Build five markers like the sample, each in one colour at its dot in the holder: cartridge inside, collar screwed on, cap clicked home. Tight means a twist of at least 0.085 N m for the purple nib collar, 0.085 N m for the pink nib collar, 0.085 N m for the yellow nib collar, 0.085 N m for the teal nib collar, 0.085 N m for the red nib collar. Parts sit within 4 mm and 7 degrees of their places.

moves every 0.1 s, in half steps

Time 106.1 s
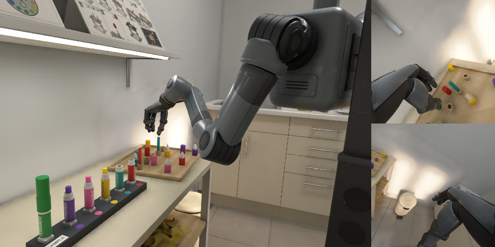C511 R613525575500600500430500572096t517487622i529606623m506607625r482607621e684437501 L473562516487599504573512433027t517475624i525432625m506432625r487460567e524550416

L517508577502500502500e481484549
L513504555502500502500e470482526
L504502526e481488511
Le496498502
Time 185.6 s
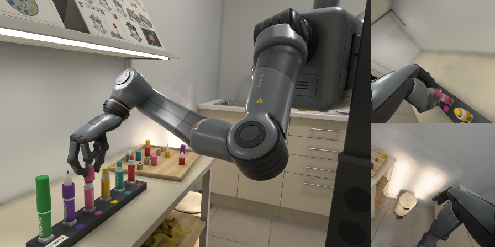C511 R613525575500600500430500572096t517487622i529606623m506607625r482607621e685436501 L445561399499600498573502568016t517469623i525436624m506437624r486457556e533536361

L500518500500504500500e505496490
L500512500500524500500e516482473
L500506500500546500500
L500506498500564500500
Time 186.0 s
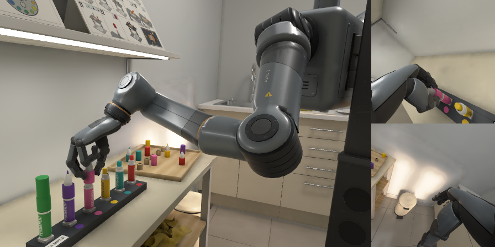C511 R613525575500600500430500572096t517487622i529606623m506607625r482607621e685436501 L445563400498600498584503554016t517470623i525436624m506438624r486457556e536532356

L500506498502572498500
L502506498502566498500
L502504498500554500500e526460464
L500504500500532500500
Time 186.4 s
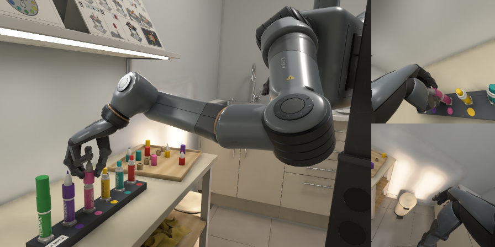C511 R613525575500600500430500572096t517487622i529606623m506607625r482607621e684437501 L446563399498600498600502506016t517470623i525436624m506438624r486457556e543523346

hold
hold
hold
L500506498502524498500
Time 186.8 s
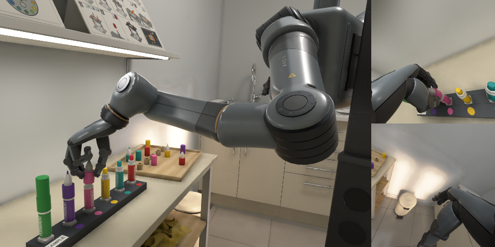C511 R613525575500600500430500572096t517487622i529606623m506607625r482607621e684437501 L445563400498600499600502502016t517470623i525436624m506438624r486457556e543522346

L500506498500550498500
L500504498500564500500
L498500498502570500500
L500500498502566500500
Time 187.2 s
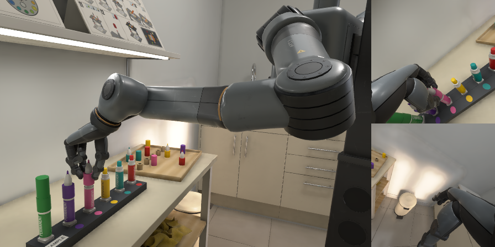C511 R613525575500600500430500572096t517487622i529606623m506607625r482607621e685437501 L445564399498600499590502456016t517470623i525436624m506438624r486457556e544512339

L500500498500554500500
L500498500500532500500e486474493
hold
L500500500
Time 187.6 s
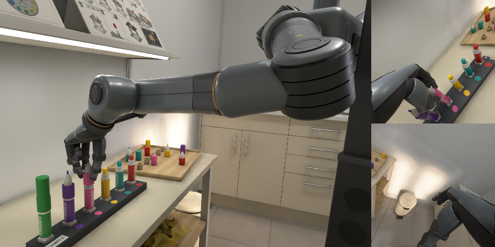C511 R613525575500600500430500572096t517487622i529606623m506607625r482607621e685437501 L445564399498600500579502439016t517470623i525436624m506438624r486457556e541505337

hold
L500500500500504500500
L500500498500528498500e488496501
L500500498500558498500e476498504
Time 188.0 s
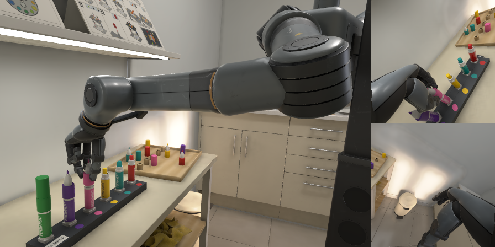C511 R613525575500600500430500572096t517487622i529606623m506607625r482607621e685437501 L446564399498600500569501428016t517470623i525436624m506438624r486457556e540505337

L498502498500578500500
L498500498500588500500
L498500500500592498500
L496500500500594498500
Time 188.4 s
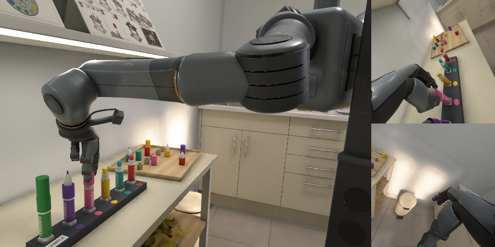C511 R613525575500600500430500572096t517487622i529606623m506607625r482607621e685437501 L445564399498600501510501400016t517470623i525436624m506438624r486457556e529504341

L496500500500592498500
L498500500500590498500
L498500500500582498500
L498500498500566500500e440484536
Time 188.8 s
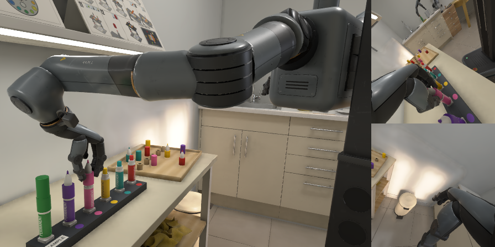C511 R613525575500600500430500572096t517487622i529606623m506607625r482607621e685437501 L445564399499600502449502414016t517470623i525436624m506438624r486457556e513504350

L498500498498538500500
hold
hold
hold
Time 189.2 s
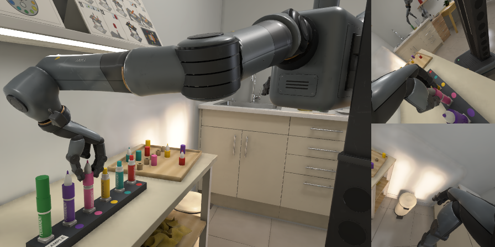C511 R613525575500600500430500572096t517487622i529606623m506607625r482607621e685436501 L445564398499600501440501420016t517470623i525436624m506438624r486457556e508502352

L500500500500500500500
hold
L502498500t500492498i500504499m500504499
L504498502498500500500t499500500i500501500m500501500
L504498502496484500500t500501500i500499500m500499500
L502498502498452500500t500501500i500498500m500498500
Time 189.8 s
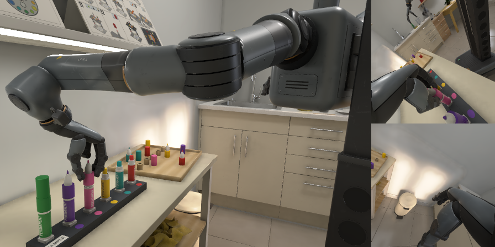C511 R613525575500600500430500572096t517487622i529606623m506607625r482607621e685436501 L445564399500600500444500417019t517472623i525436624m506437624r486457556e510502351

L502500500500424500500t500501500i500498500m500498500e559496458
L502498498500406502500t500502500i500497500m500497500
L502498498500396502500t500502500
L500500500500394500500t500502500m500497500r500501503
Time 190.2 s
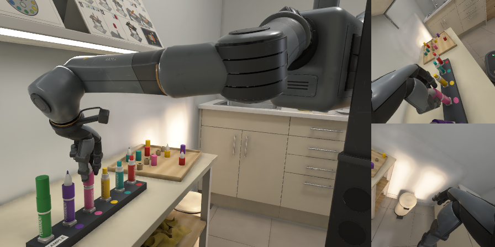C511 R613525575500600500430500572096t517487622i529606623m506607625r482607621e684437501 L445564399499600499507499400024t517474623i525432624m506433624r486457556e525501341

L500502502500398500500t500502500i500499500m500497500r500501505e576504473
L500500502500400502500i500499500r500501505e577546491
L500500502500402502500r500501505e568566504
L500498504500402502500r500501505
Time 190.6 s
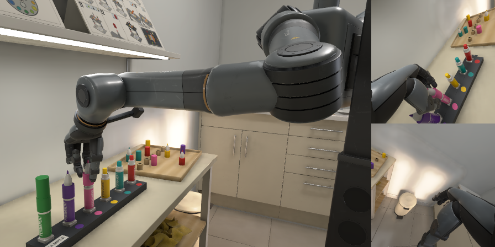C511 R613525575500600500430500572096t517487622i529606623m506607625r482607621e684437501 L445564399501600499574499432028t517475623i526431624m506431624r487459562e540508339

L500498504500398502500t500501500r500501505e536580532
L498500504500396502500
L498502504498394502500
L498500502498394502500
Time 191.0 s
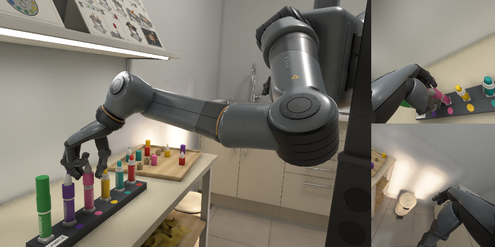C511 R613525575500600500430500572096t517487622i529606623m506607625r482607621e684436501 L445564399500600500600500504029t516476623i526431624m506430624r487460567e544525348

L498500502498400502500e454560563
L498500502496412500500e443536550
L498500500496432500500
L500500500498464500500
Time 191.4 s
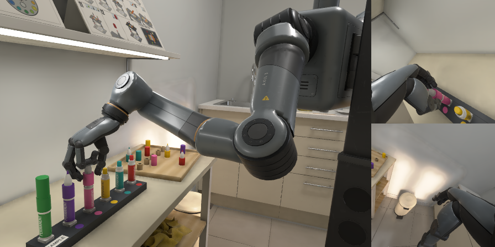C511 R613525575500600500430500572096t517487622i529606623m506607625r482607621e685436501 L445564399499600500577501564029t516476623i526431624m506430624r487460567e534535359

hold
hold
hold
Lt500497500i500503500m500504500
